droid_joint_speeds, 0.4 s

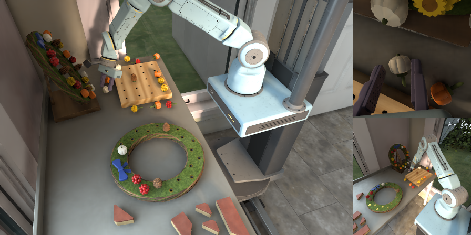R joints 23 53 -10 90 47 46 57, 634 -229 33, 39 27 -88, 57 -82 0, 39. Torso joints 509. Base. Camera 644 758 724, -25 -68 -69, -94 34 0

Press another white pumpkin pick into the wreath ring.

[-0.01, 0.06, 0.02, -0.03, 0.05, -0.05, -0.01, 0.45, 0.000, 0.000, 0.000, 0.000]
